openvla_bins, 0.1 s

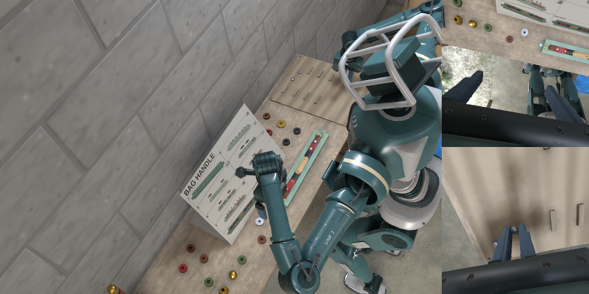R 534 -293 1868, 17 56 81, -83 -36 42, 14. L 158 160 1334, 19 55 81, 53 -75 39, 110. Base. Camera 1493, -19 -55 -81

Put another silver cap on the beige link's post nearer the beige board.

121 136 121 128 129 128 0 128 128 128 128 128 128 255 128 128 128
